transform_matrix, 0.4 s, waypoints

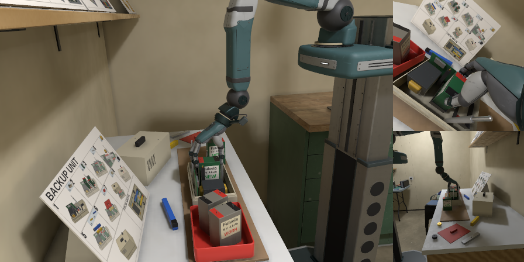R 542 70 116, 2 13 -99, 100 -8 1, 64, tips 16 7 125, 20 86 125, 3 85 125. Camera 785 1007 587, -20 -92 -35, -97 23 -5
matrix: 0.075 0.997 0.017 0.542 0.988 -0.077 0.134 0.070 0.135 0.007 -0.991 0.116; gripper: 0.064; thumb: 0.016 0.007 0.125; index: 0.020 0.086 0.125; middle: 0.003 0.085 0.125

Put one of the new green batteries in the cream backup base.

matrix: 0.076 0.997 0.018 0.542 0.988 -0.077 0.132 0.069 0.133 0.008 -0.991 0.108; gripper: 0.049; thumb: 0.018 0.043 0.118; index: 0.020 0.062 0.122; middle: 0.004 0.074 0.123
